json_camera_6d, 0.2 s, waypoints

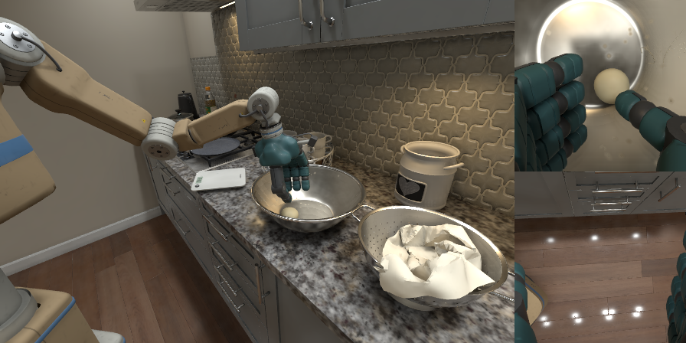R 31 266 93, 49 70 52, 51 25 -82, 156, tips 0 -96 181, 43 93 184, 14 93 184, -14 93 184, -43 93 184. L 96 53 729, 30 86 42, -37 51 -78, 31, tips 0 30 181, 43 -27 184, 14 -27 184, -14 -27 184, -43 -27 184. Camera 479, -8 -90 -44
{"right": {"position": [0.031, 0.266, 0.093], "rotation": [0.707, -0.668, 0.231, 0.508, 0.253, -0.823], "gripper": 0.156, "thumb": [0.000, -0.096, 0.181], "index": [0.043, 0.093, 0.184], "middle": [0.014, 0.093, 0.184], "ring": [-0.014, 0.093, 0.184], "little": [-0.043, 0.093, 0.184]}, "left": {"position": [0.096, 0.053, 0.729], "rotation": [0.879, -0.079, -0.470, -0.369, 0.510, -0.777], "gripper": 0.031, "thumb": [0.000, 0.030, 0.181], "index": [0.043, -0.027, 0.184], "middle": [0.014, -0.027, 0.184], "ring": [-0.014, -0.027, 0.184], "little": [-0.043, -0.027, 0.184]}}

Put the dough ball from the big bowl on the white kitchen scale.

{"right": {"position": [0.031, 0.266, 0.094], "rotation": [0.707, -0.669, 0.230, 0.508, 0.254, -0.823], "gripper": 0.156, "thumb": [0.000, -0.096, 0.181], "index": [0.043, 0.093, 0.184], "middle": [0.014, 0.093, 0.184], "ring": [-0.014, 0.093, 0.184], "little": [-0.043, 0.093, 0.184]}, "left": {"position": [0.097, 0.065, 0.732], "rotation": [0.883, -0.042, -0.467, -0.386, 0.500, -0.776], "gripper": 0.041, "thumb": [0.000, 0.034, 0.181], "index": [0.043, -0.032, 0.184], "middle": [0.014, -0.032, 0.184], "ring": [-0.014, -0.032, 0.184], "little": [-0.043, -0.032, 0.184]}}
